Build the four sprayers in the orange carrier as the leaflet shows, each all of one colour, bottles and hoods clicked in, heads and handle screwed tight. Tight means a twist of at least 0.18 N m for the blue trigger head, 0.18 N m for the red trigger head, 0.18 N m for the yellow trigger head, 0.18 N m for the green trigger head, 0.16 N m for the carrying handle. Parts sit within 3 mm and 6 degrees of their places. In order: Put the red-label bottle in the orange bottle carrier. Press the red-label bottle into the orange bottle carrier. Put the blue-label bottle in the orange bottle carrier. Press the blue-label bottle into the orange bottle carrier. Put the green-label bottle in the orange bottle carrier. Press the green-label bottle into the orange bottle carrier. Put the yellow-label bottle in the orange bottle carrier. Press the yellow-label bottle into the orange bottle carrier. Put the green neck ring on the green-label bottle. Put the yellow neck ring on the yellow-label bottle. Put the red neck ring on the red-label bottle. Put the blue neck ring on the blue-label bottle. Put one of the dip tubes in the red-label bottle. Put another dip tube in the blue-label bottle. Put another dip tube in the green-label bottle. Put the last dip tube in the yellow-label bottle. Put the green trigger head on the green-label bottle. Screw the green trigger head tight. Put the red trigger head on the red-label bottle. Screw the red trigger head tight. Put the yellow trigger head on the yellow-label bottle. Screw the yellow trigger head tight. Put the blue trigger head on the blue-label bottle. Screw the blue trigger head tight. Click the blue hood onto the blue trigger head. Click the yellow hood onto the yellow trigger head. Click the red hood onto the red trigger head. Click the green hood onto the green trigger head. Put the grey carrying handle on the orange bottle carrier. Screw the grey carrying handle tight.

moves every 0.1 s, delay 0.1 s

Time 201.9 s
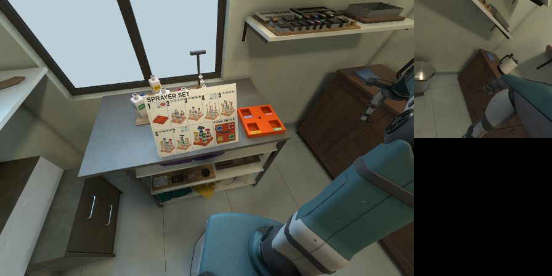C552 R655607363501600499571500570096t515488623i521606624m504606625e573543279

hold
R501499498
R504499496500501500500
R505499495501502500500
R505500495501502501500
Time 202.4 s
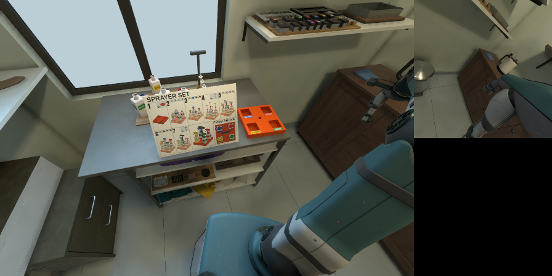C552 R656607362501600499572500570096t515488623i521606624m504606625e573543279

R504500496500502501500
R504501497
R503501498500501500500
hold
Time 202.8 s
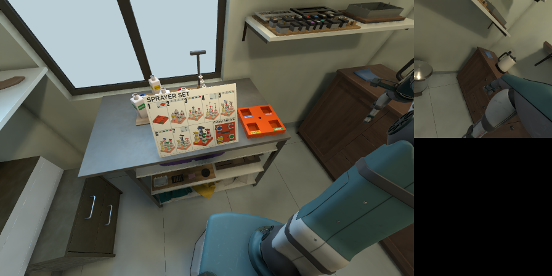C552 R657607360500600500574500568096t515488623i521606624m504606625e574543279

R500500499
hold
hold
R500498500
R500494500e500494500
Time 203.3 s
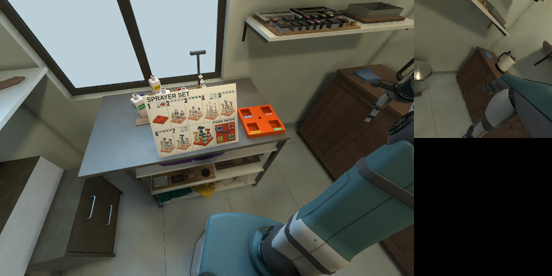C552 R657607360500600500574500567096t515488623i521606624m504606625e574543279

R500488500e500487500
R500482500e500481500
R500478500e499479500
R500473500e499478499
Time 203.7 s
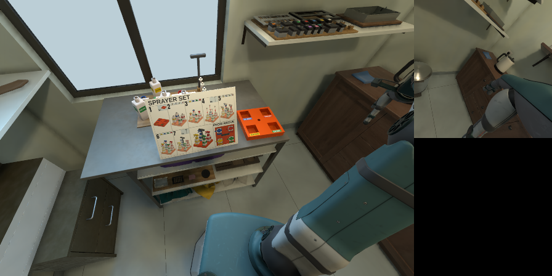C552 R657607360500600500574500567096t515488623i521606624m504606625e574545278

R500474500e499478499
R500476500e500478500
R500479500e500478500
R500479500e500478500
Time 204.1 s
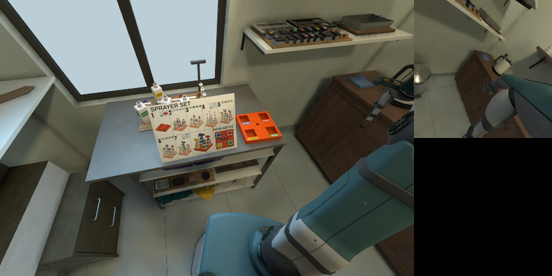C552 R657605360500600500574500567096t515488623i521606624m504606625e574544278

R500478500e500478500
R500478500e500478500
R500478500e500478500
R500479500e500478500
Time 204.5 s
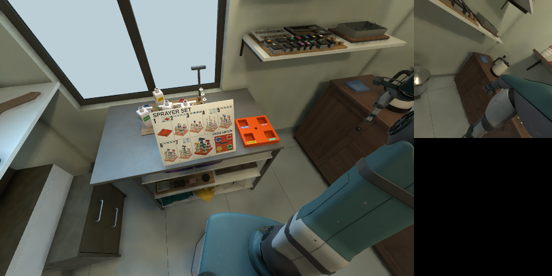C552 R657605360500600500574500567096t515488623i521606624m504606625e574544278

R500479500e500478500
R500479500e500478500
R500477500e500478500
R500478500e500478500
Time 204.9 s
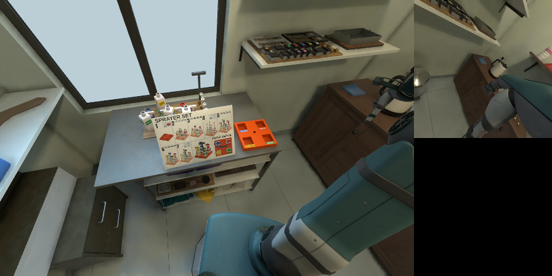C552 R657605360500600500574500567096t515488623i521606624m504606625e574544278

R500478500e500478500
R500481500e500478500
R500485500e500479500
R500492500e500487500
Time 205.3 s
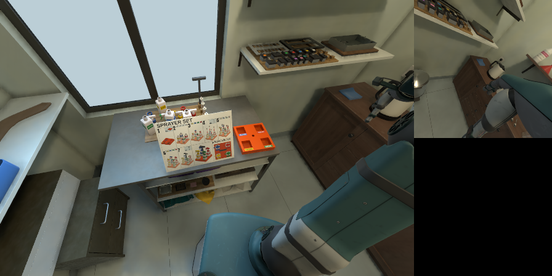C552 R657606360500600500574500567096t515488623i521606624m504606625e574544278

hold
hold
hold
hold
hold
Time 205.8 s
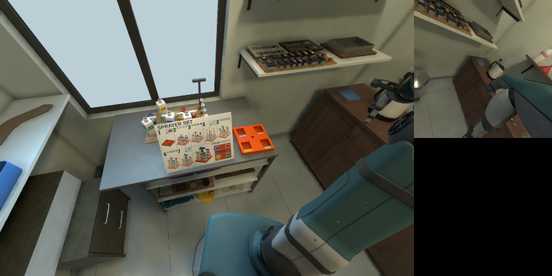C552 R657607360500600500574500567096t515488623i521606624m504606625e574543279

B500500501
B500500506
B500500513
B500500520
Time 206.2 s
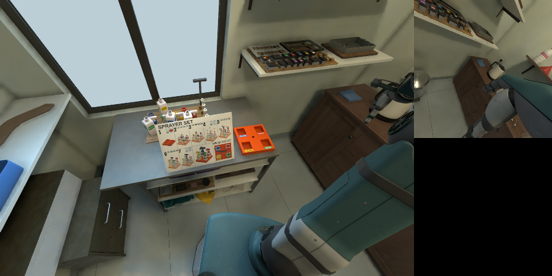C552 R657607360500600500574500567096t515488623i521606624m504606625e574543278

R499500501 B500500527
B500500534
B500500541
B500500547
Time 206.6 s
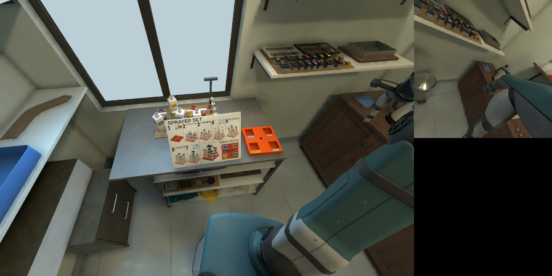C552 R657607360500600500574500567096t515488623i521606624m504606625e574543278

R499499500 B500500553
B500500558
B500500564
B500500569
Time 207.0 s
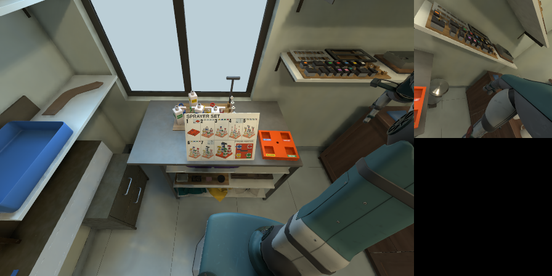C552 R657607360500600500574500568096t515488623i521606624m504606625e575543278

R500500501 B500500573
B500500576
B500500580
R499500500 B500500582
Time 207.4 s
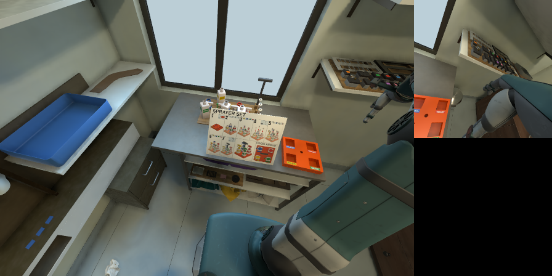C552 R657607361500600500574500568096t515488623i521606624m504606625e575543278

B500500585
B500500586
B500500587
B500500587
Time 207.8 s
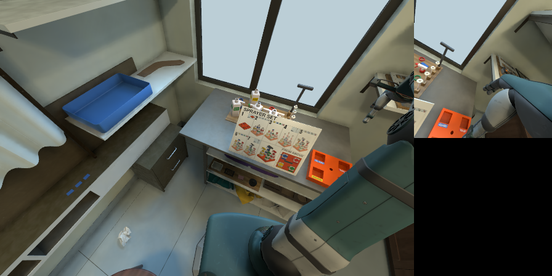C552 R657607361500600500574500568096t515488623i521606624m504606625e575543278

B500500588
B500500587
B500500585
B500500583
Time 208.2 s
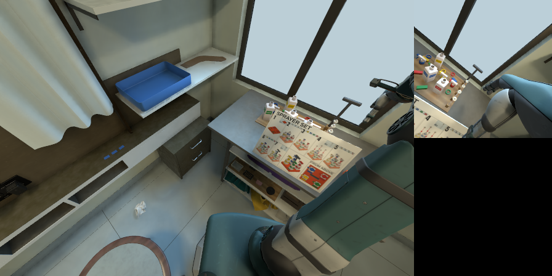C552 R657607361500600500574500568096t515488623i521606624m504606625e575543278

B500500581
B500500577
B500500573
B500500569
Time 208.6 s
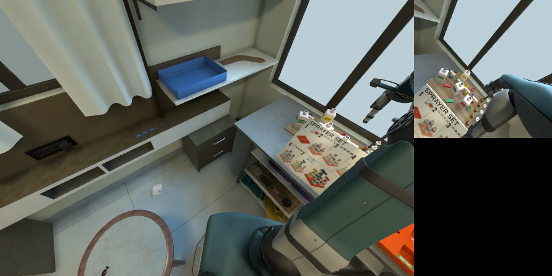C552 R657607360500600500574500568096t515488623i521606624m504606625e575543278

B500500565
R500499500 B500500560
B500500554
B500500547
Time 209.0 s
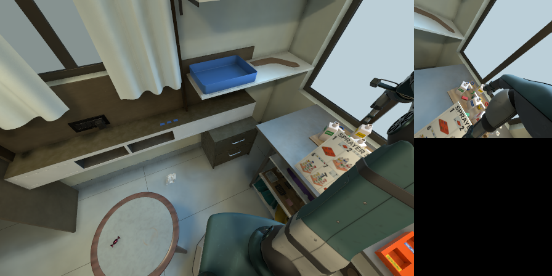C552 R657607360500600500574500568096t515488623i521606624m504606625e575543278

R500500500 B500500541
B500500535
B500500529
R500500500 B500500521
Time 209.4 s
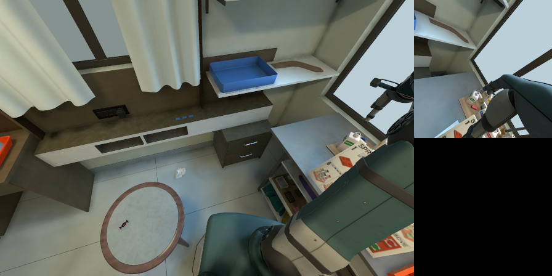C552 R657607360500600500574500568096t515488623i521606624m504606625e574543278

R501500499 B500500514
hold
B505500502
B517500500
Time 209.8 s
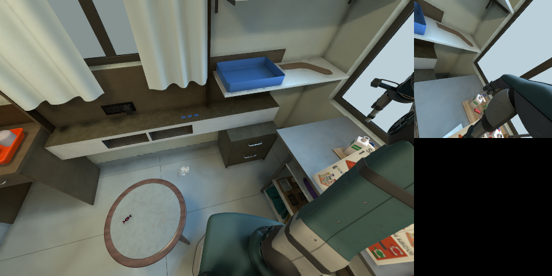C552 R657607360500600500574500567096t515488623i521606624m504606625e574543279

B532500500
B545500500
B555500500
B560500501
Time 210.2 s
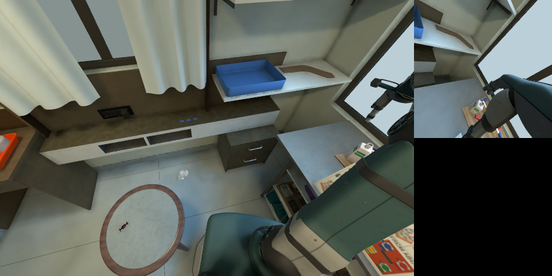C552 R657607360500600500574500567096t515488623i521606624m504606625e573543276

B560500501
B555500501
B547500501
B536500501
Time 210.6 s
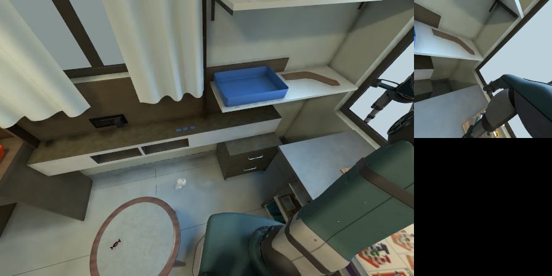C553 R657607360500600500574500567096t515488623i521606624m504606625e573543276

B521500500
B508500498
B502500493
B502500484
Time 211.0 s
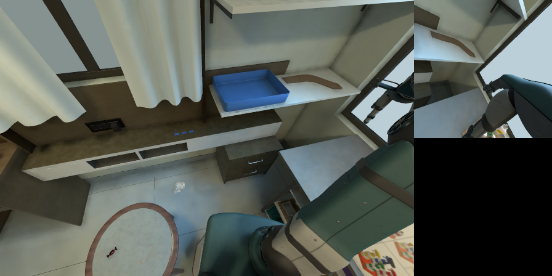C552 R657607360500600500574500567096t515488623i521606624m504606625e574543279

B505500474
R501501501 B508500465
B510500457
R501500499 B512499449
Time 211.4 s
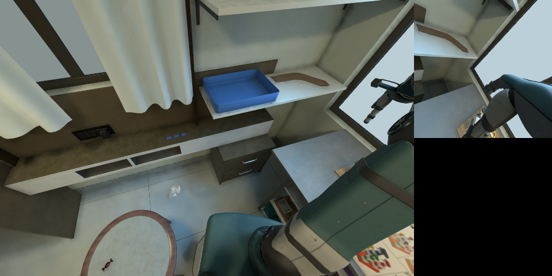C552 R657607360500600500574500567096t515488623i521606624m504606625e573543278

B513499442
B515499436
B516499431
R501500500 B517499426
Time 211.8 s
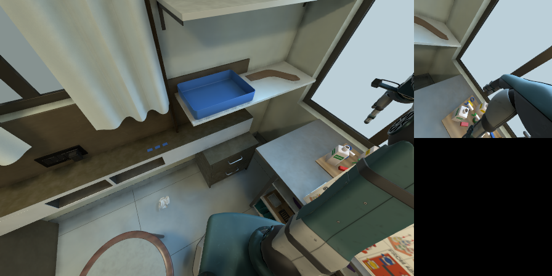C552 R658607360500600500574500567096t515488623i521606624m504606625e573543278

B518499421
R501500499 B519498418
B520498416
B520498416
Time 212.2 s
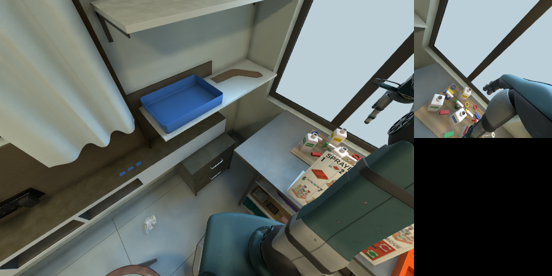C552 R658607360500600500574500567096t515488623i521606624m504606625e573543278

B520498417
B519498417
B519498419
B518498422
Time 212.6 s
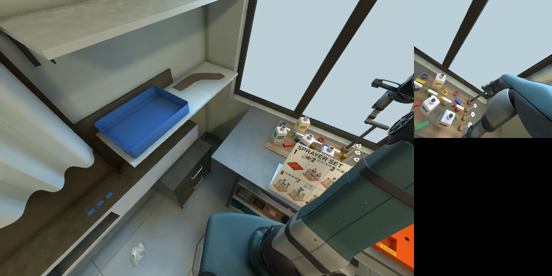C552 R658607360500600500574500567096t515488623i521606624m504606625e573543278

B517499427
B516499431
B515499436
R500500500 B513499442
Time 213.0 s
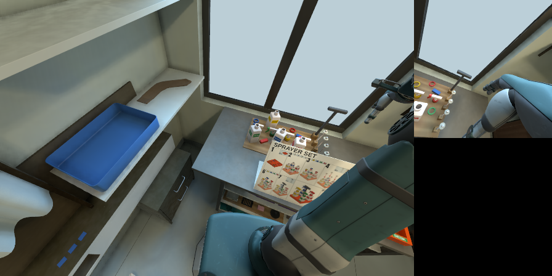C552 R658607360500600500574500567096t515488623i521606624m504606625e573543278

B511499450
B510499457
B508499466
R499500501 B506499475
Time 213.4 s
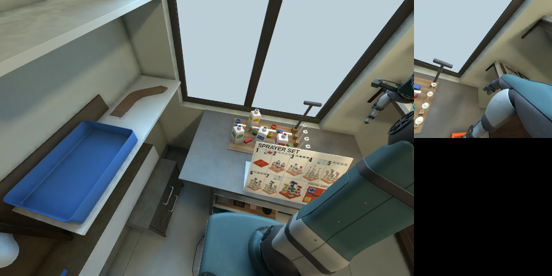C552 R658607360500600500574500567096t515488623i521606624m504606625e573543278

B504499484
B501499492
hold
hold
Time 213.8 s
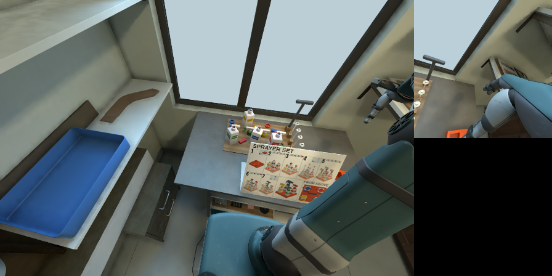C552 R657607360500600500574500567096t515488623i521606624m504606625e574543278

R500500500
hold
hold
hold
B500500500
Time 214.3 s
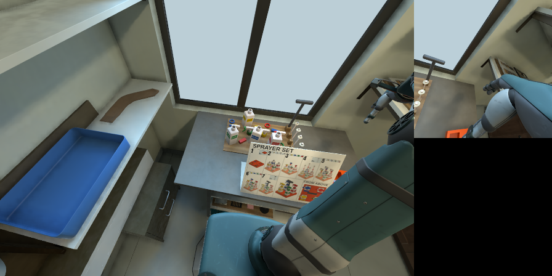C552 R657607360500600500574500567096t515488623i521606624m504606625e574543279

Ri501500500
Ri502500500m501500500
Rm502500500
Rm502500500
Ri501500500
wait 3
R495505503501501500500
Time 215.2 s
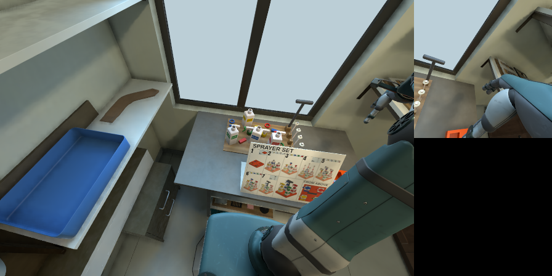C552 R657607360500600500574500567096t515488623i524605624m506606625e574543279

R490512506503502501500
R481521511505504502500
R473528516508505503500
R466531520510506504500
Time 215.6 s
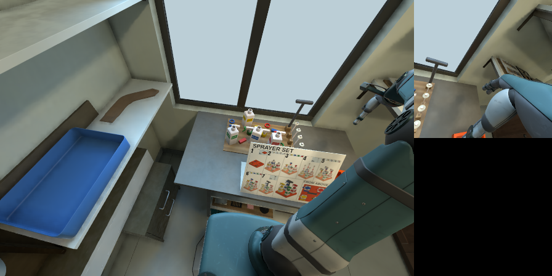C552 R652613364498600506576498565096t515488623i524605624m506606625e572543279

R462531523511506505500
R463526523511506506500
R466520521510505506500t500505501i500493501m500494500
R474511515507504504500t500511501i500485501m500488500
